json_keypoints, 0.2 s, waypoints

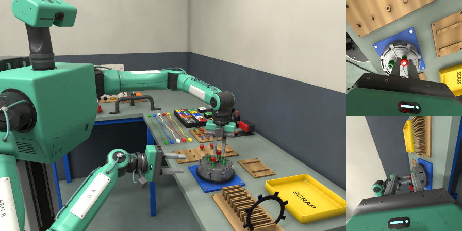R 534 5 147, 85 50 -16, -14 -8 -99, 40. L 643 224 103, -1 -1 -100, 100 -3 -1, 21. Base. Camera 714 -750 585, -25 91 -33, 97 26 0
{"right": {"points": [432.5, -55.7, 166.4, 538.6, 7.1, 176.8, 530.3, 2.0, 117.1]}, "left": {"points": [643.4, 224.3, 223.5, 663.2, 223.0, 103.4, 622.4, 224.1, 103.6]}, "base": [0.0, 0.0, 0.000]}

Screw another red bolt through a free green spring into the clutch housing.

{"right": {"points": [432.7, -55.7, 166.2, 538.8, 7.1, 176.7, 530.5, 2.0, 117.0]}, "left": {"points": [643.6, 224.6, 223.4, 660.3, 223.3, 103.3, 625.5, 224.4, 103.5]}, "base": [-0.1, -0.1, 0.000]}
